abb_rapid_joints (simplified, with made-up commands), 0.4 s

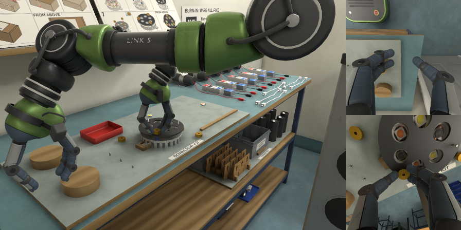R joints -36 -3 83 24 -47 140, 392 46 77, -1 -2 -100, -42 -91 2, 16, tips 0 -18 145, 12 14 146, -12 15 146. L joints 28 -18 106 -36 -68 -115, 315 414 132, 0 0 -100, 8 100 0, 36, tips 0 27 145, 12 -26 147, -12 -26 146. Torso joints 834. Base. Camera -129 582 425, 60 -71 -38, -76 -65 0
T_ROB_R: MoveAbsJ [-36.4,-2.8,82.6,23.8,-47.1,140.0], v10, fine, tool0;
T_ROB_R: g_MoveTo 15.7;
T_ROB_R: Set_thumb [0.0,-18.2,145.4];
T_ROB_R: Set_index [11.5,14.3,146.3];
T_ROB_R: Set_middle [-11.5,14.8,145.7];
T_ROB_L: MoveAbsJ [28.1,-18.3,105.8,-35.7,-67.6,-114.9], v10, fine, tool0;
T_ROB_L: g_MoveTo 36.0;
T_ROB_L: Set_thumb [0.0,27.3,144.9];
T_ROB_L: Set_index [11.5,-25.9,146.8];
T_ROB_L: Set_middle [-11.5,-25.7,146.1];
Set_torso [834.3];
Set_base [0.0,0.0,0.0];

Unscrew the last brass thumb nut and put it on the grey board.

T_ROB_R: MoveAbsJ [-31.6,6.0,72.9,39.0,-83.3,79.8], v200, fine, tool0;
T_ROB_R: g_MoveTo 0.5;
T_ROB_R: Set_thumb [0.0,-5.2,140.4];
T_ROB_R: Set_index [11.5,5.3,142.3];
T_ROB_R: Set_middle [-11.5,6.8,142.7];
T_ROB_L: MoveAbsJ [28.1,-18.3,105.9,-35.7,-67.6,-114.9], v10, fine, tool0;
T_ROB_L: g_MoveTo 35.9;
T_ROB_L: Set_index [11.5,-26.0,146.7];
T_ROB_L: Set_middle [-11.5,-25.8,146.1];
Set_base [0.1,0.1,0.0];
